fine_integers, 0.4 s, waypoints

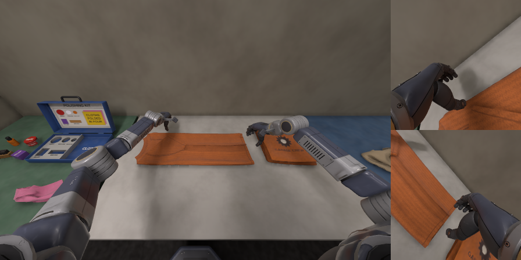R 607 -314 938, 7 1 -100, 95 31 7, 63, tips 15 9 124, 21 86 125, 4 88 125, -13 88 122, -28 90 109. L 792 180 890, 26 -2 -96, -96 8 -26, 66, tips 15 -7 124, 21 -87 125, 4 -89 125, -13 -89 122, -27 -91 109. Base. Head 0 42. Camera 118 -1 1449, 74 0 -67, 0 -100 0
60680,-31377,93828,18129,25018,815,6278,1515,927,12429,2081,8608,12520,416,8803,12483,-1278,8751,12177,-2764,8951,10913,79157,18001,88996,-20005,21628,-2886,6559,1503,-702,12439,2117,-8654,12512,372,-8868,12506,-1261,-8873,12171,-2725,-9050,10874,0,0,0,-6,7335

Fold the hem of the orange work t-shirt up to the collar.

59774,-31178,93486,15295,26897,811,5864,1518,996,12432,2080,8355,12521,416,8403,12483,-1277,8411,12177,-2748,8631,10938,77282,17180,90597,-18203,23756,-2436,6077,1507,-887,12440,2112,-8513,12515,374,-8480,12506,-1260,-8550,12171,-2718,-8806,10884,-3,-2,0,-7,7332
